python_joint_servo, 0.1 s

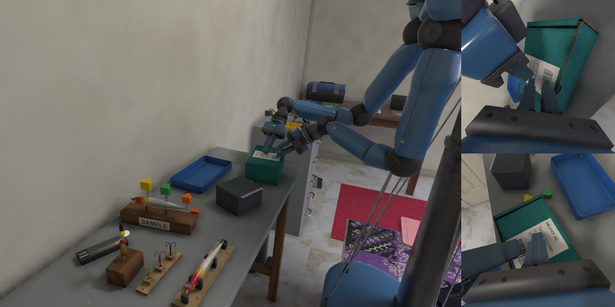R joints -14 19 82 37 -81 114, 577 50 942, 14 63 -76, 98 -18 3, 0. L joints -37 -4 105 -39 -64 140, 525 51 945, 78 11 -61, -61 -8 -79, 16. Torso joints 756. Base. Camera 261 1199 1402, 35 -86 -38, -92 -40 4
right.servo_j([-0.240, 0.330, 1.424, 0.640, -1.420, 1.993])
right.gripper.move(0.000)
left.servo_j([-0.651, -0.069, 1.832, -0.678, -1.125, 2.448])
left.gripper.move(0.016)
torso.move(0.756)
base.move(0.000, 0.000, 0.000)

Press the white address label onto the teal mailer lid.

right.servo_j([-0.289, 0.372, 1.358, 0.628, -1.372, 2.017])
left.servo_j([-0.617, -0.094, 1.851, -0.661, -1.099, 2.423])
